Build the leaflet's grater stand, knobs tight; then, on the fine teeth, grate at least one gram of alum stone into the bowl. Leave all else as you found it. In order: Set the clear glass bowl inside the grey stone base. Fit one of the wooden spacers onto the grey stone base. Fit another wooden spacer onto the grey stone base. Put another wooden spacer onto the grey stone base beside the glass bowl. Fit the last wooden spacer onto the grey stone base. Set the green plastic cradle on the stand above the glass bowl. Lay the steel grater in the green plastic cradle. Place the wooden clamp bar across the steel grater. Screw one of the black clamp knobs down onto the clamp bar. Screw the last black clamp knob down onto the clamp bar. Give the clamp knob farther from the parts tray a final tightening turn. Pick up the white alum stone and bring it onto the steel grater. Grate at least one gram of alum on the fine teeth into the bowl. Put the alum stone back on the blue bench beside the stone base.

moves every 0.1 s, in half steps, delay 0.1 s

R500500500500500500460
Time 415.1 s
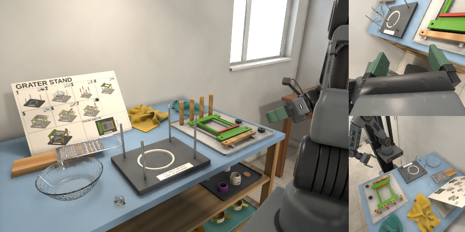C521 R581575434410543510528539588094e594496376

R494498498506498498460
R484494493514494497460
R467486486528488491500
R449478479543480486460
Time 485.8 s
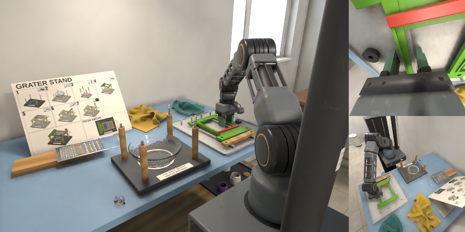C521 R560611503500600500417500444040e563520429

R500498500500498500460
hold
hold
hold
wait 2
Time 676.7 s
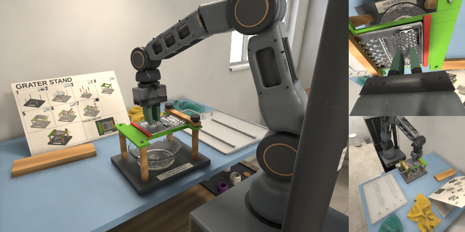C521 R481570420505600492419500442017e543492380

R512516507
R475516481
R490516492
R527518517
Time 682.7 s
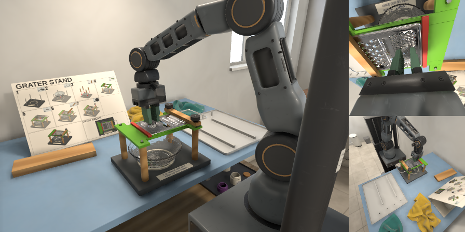C521 R481571421506599491419500442017e544492381

R490518492
R527520517
R512518507
R477518481
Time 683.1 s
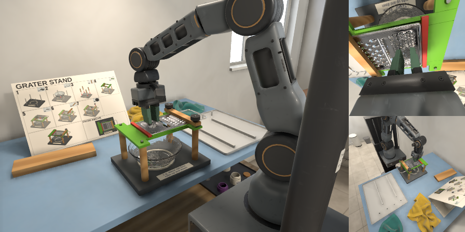C521 R482571421506599491419500442018e544492381

R490518492500500498500
R525520517
R510518506
R475518481
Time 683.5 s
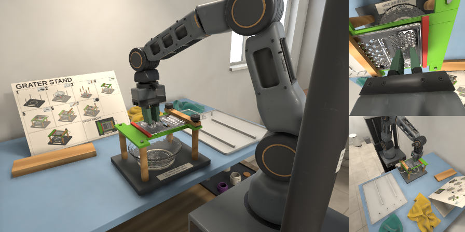C521 R482571421506599491419500442017e544492381

R490518492
R527520517
R512518507
R475518481
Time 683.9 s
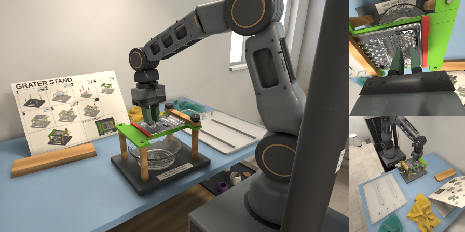C521 R482571422506599491419500442017e544492381

R490518492
R527520517
R512520507
R475520481
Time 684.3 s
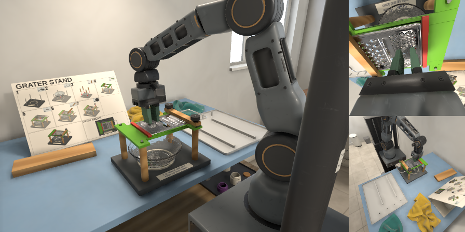C521 R481571421506599491419500442017e544492381

R490518492
R527520517
R512518507
R469518476
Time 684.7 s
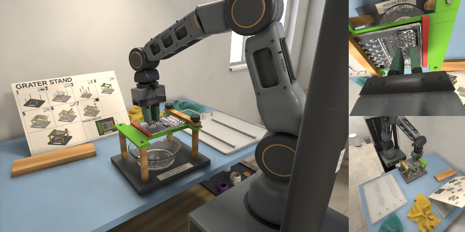C521 R482571422506599491419500442017e544492381

R459518470
R479520483
hold
hold
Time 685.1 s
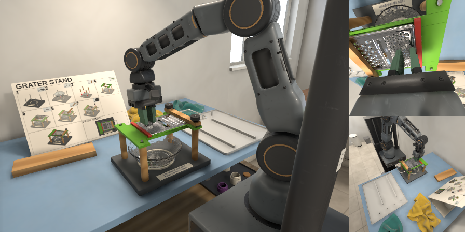C521 R478571419507599492418501442017e542493381

hold
hold
R525518517500500502500
R547518530
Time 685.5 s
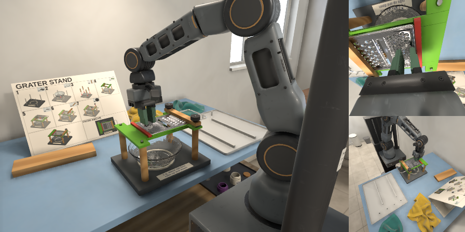C521 R478571419507599492419501442017e542493381

R518518509500500502500
R475518481
R490518494
R527518517
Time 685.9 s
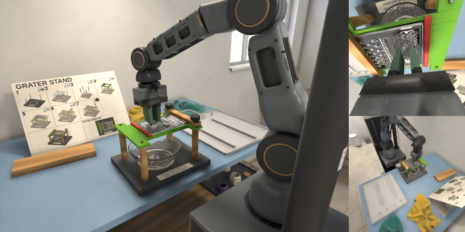C521 R482571421505600493419500442017e544492380

R510518506
R473518481
R488518491
R527518517
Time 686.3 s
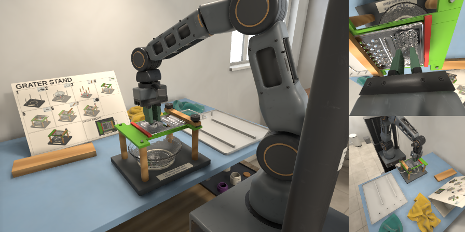C521 R481571421505600493419500442017e544492380

R512518507
R475518481
R490518492
R527518517
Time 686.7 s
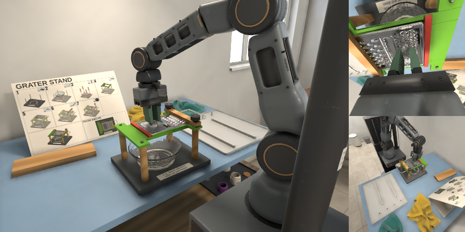C521 R481571421505600493419500442017e544492380

R510518505
R475518481
R490518492
R527518517
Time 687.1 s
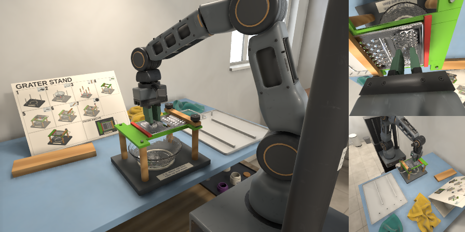C521 R481571421505600493419500442017e544492380

R510518506
R475518481
R490518492
R527518517
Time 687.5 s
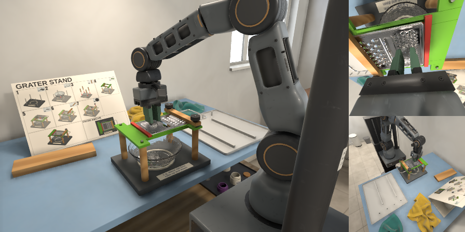C521 R481571421505600493419500442017e544492380

R510518505
R473518479
R490516492
R527518517
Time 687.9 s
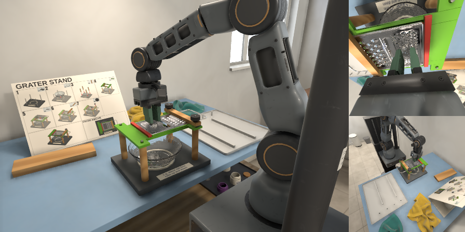C521 R481571421505600493418500442017e544492380

R510518506
R473518481
R490518492
R527518517
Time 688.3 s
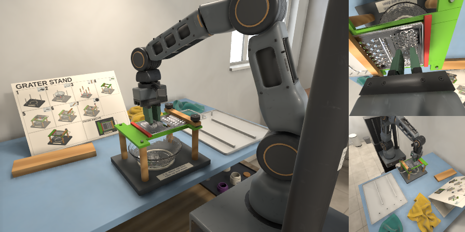C521 R481571421505600493418500442017e544492380

R512518505
R475518481
R490518492
R525518517
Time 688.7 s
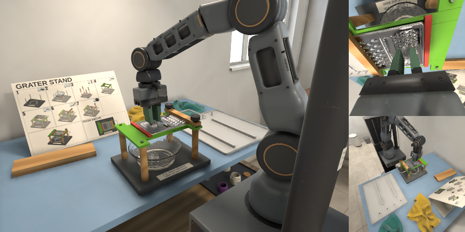C521 R481571421505600493419500442017e544492380

R510518505
R475518481
R490518492
R527518517
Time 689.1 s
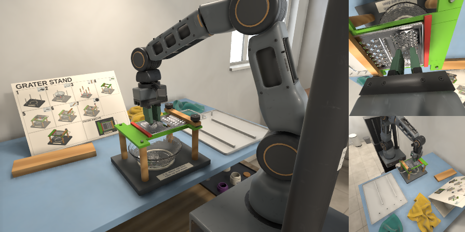C521 R481571421505600493419500442017e544492380

R510518505
R469518476
R459518470
hold
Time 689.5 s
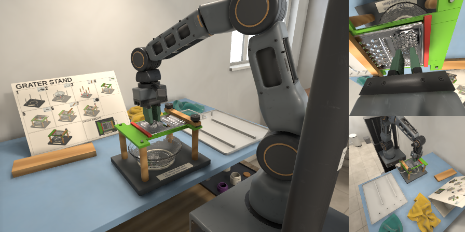C521 R481571420505600493418500442017e543492380

hold
R496518496
hold
hold
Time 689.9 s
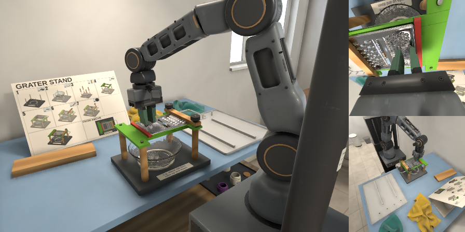C521 R478571419506600493418501442017e542492380

R525518517
R547516530496500500500
R518516509
R475516481
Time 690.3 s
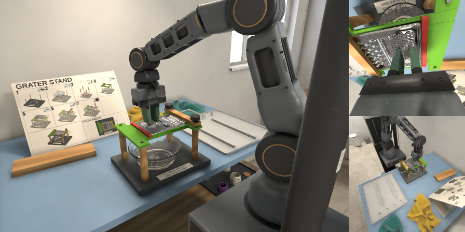C521 R482571421505600493419500442017e545492380

R490516492
R525518517
R510518506
R475518481
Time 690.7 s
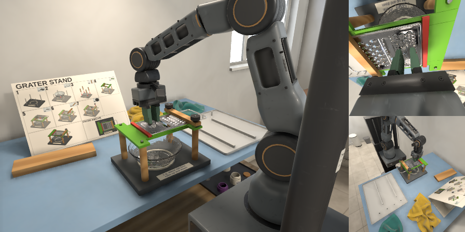C521 R482571421505600492419500442017e545492380

R490516494
R527518517
R510518506
R475516481
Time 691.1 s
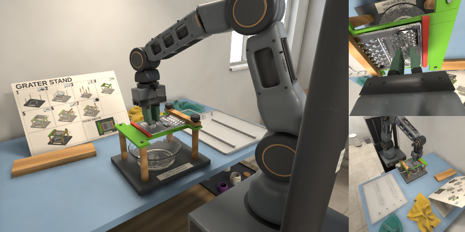C521 R483571422505600492419500442017e545492380

R490516492
R527518517
R510516506
R473516481
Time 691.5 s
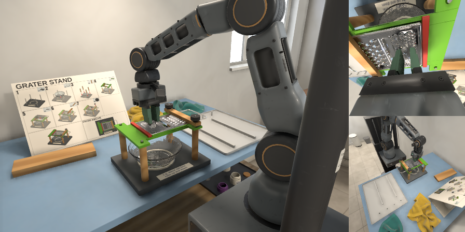C521 R483571422505600492419500442017e545492380

R490516492
R527518517
R512518507
R475516481
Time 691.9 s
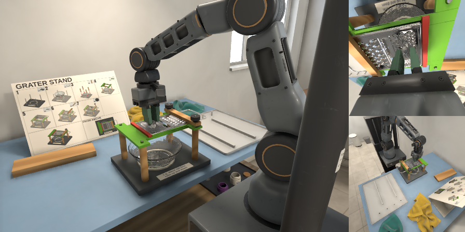C521 R482571422505600492419500442017e545492380

R490516492
R527518517
R510518506
R473518481
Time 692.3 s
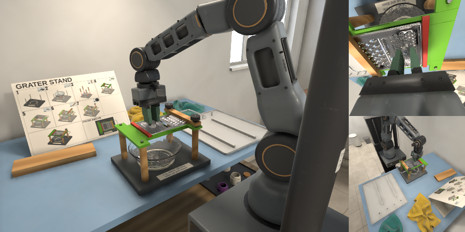C521 R483571422505600492419500442017e545492380

R488516491
R527518517
R512516507
R475516481
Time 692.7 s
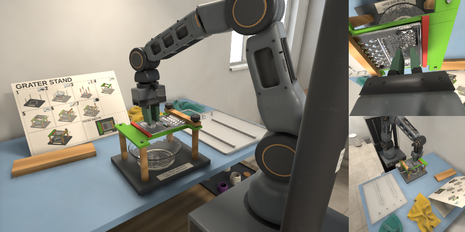C521 R482571422505600492419500442017e545492380

R490516492
R527518517
R512518507
R473518481
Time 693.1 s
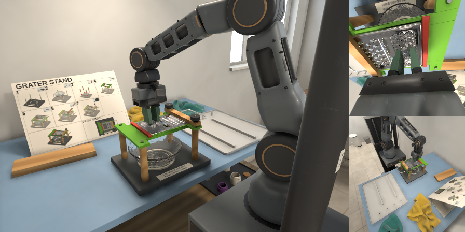C521 R483571422505600492419500442017e545492380

R490516492
R527518517
R510516506
R473516481
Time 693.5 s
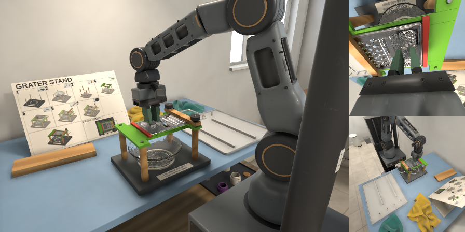C521 R483571422505600492419500442017e545492380

R490518492
R527518517
R512516507
R475516481
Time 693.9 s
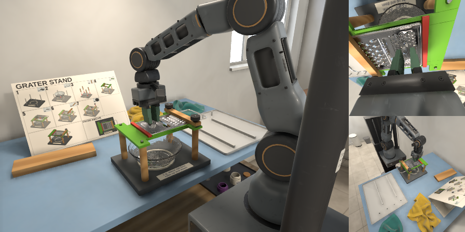C521 R482571422505600492419500442017e545492380

R490516492
R527518517
R510516506
R473516481
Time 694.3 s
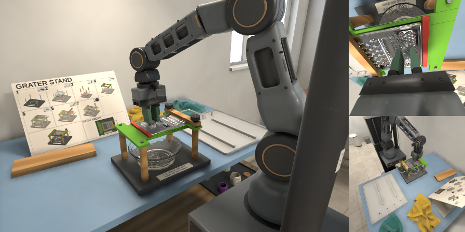C521 R483571422505600492419500442017e545492380

R490516492
R527518517
R512518507
R475518481
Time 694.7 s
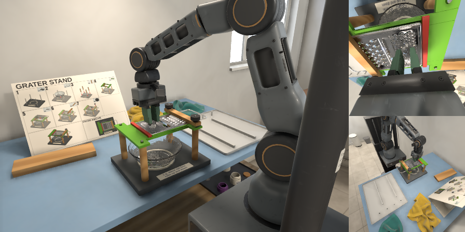C521 R482571422505600492419500442017e545492380

R490516492
R525518517
R510516506
R469516476
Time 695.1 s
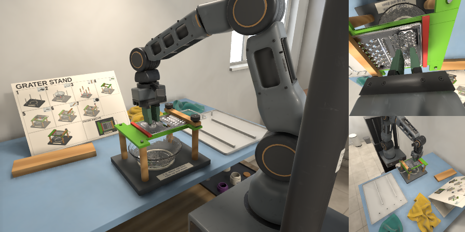C521 R482571422505600492419500442017e545492380

R459516470
hold
R498500502
R498500502500500500500
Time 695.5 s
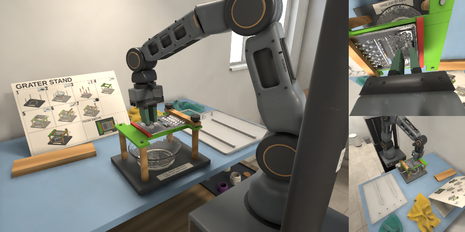C521 R479571419506600492419501442016e543492380

hold
hold
hold
R500506500
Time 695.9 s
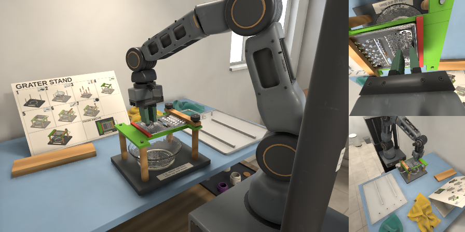C521 R479570420506600493419501442015e543492380

R502510500498500502500
R506510502
R512510507
R516510509
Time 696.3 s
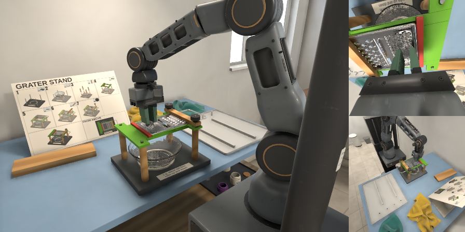C521 R479571420505600492419499442016e543492380

R515510511
hold
R506510504
hold
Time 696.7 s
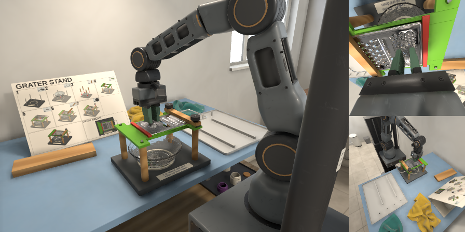C521 R481571421504600491419499442016e544492380

hold
hold
R506502496510500505524
R506496490518500509500
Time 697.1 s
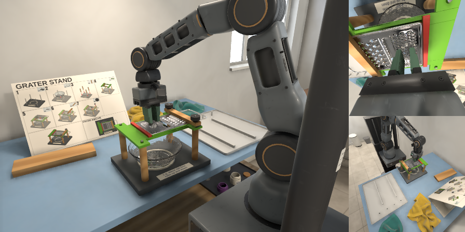C521 R482571421504600491419499442016e544492380

R506494490512500507500
R500494496506500504500
R496500502508500504500
R498506502514500509500
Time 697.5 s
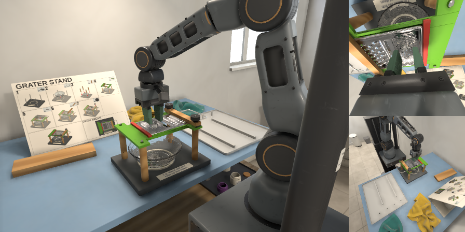C521 R483570420499600500418499442033e549490376

R498512504521500515500
R496516506529500519500
R498514504527500517500
R498508502517500513500
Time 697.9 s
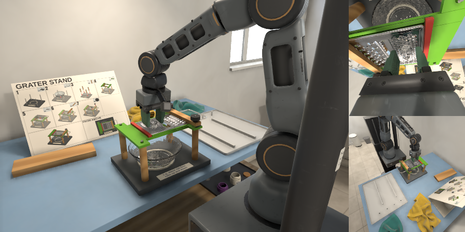C521 R482572421489598516418500442040e553489373

R498504502508500506500
hold
hold
R502500500500500500500
